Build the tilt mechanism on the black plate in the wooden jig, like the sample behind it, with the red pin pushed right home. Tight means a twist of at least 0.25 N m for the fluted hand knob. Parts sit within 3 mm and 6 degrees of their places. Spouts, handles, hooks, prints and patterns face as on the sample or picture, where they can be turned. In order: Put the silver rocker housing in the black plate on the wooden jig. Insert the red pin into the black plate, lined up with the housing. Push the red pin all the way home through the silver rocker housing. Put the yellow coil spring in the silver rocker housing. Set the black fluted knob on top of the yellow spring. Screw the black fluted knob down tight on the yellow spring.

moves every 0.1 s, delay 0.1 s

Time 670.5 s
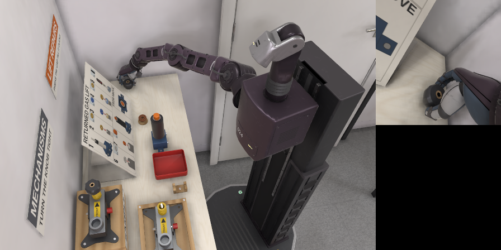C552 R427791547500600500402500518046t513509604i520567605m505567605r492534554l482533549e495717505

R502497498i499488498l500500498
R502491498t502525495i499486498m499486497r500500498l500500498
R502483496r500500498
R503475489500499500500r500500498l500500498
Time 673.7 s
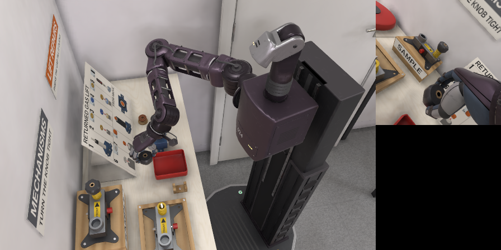C552 R466754408500600501407501463045t512510604i520566605m505567605r492535548l482535543e472696484

R522504449500494500500e473474431
R523504448501494500500
R521505450500494499500e490481432
R519506455500494499500e497480437
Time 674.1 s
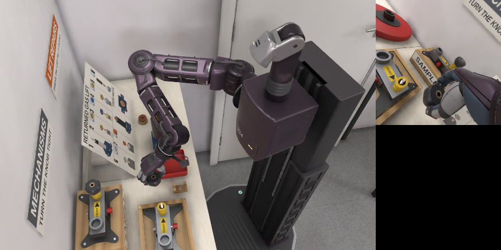C552 R474756387500600502411501455045t512510604i520566605m505567605r492535548l482535543e464688455

R514505465500496500500e501482451
R511504474500497500500e503488464
R507503483e504491475
R504503488500499500500e503493483
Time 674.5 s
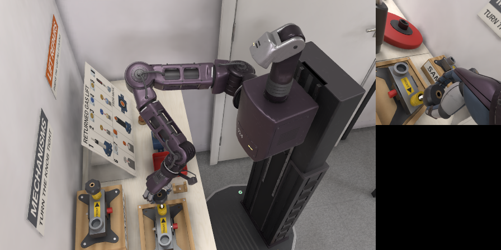C552 R478758378501600502412501452045t512510604i520566605m505567605r492535548l482535543e465682439

R502502492e502494489
hold
hold
Ri498486498m501487497r500501499
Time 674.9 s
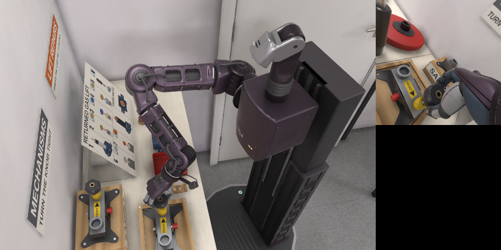C552 R478759376501600502412501452045t512510604i520566605m505567605r492535548l482535543e465680436

hold
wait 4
R501500500
R501500501
hold
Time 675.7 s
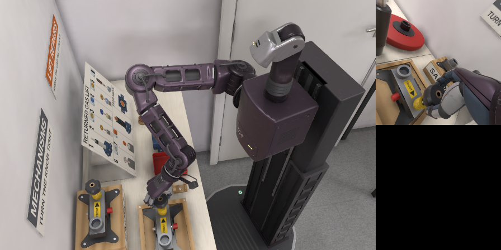C552 R478759377501600502412501452045t512510604i520566606m506567606r492536547l482535543e465680436

hold
hold
R501500499
R501502500
R501504500
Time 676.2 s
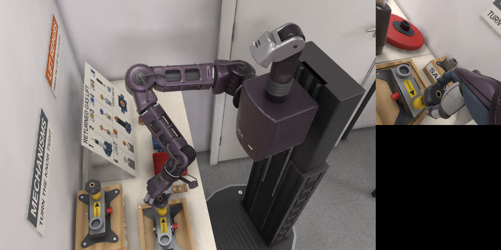C552 R478759377501600502412501452045t512510604i520566606m506567606r492536547l482535543e465681436

R501505500499499501500
R501505500
R501505500
R501505499
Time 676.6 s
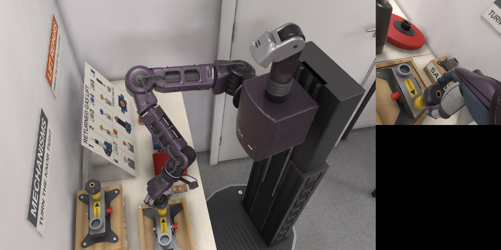C552 R478761377500600501413500451045t512510604i520566606m506567606r492536547l482535543e465683436

R501506499
R501506500
R501505500t503526495
R501505500499500500500
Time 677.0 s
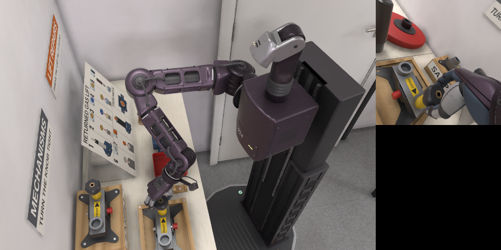C552 R478764377500600501413500451045t513509605i520566606m506566606r492536547l482535543e465685436

R500505499
R501500499500500500500
R500499499
hold
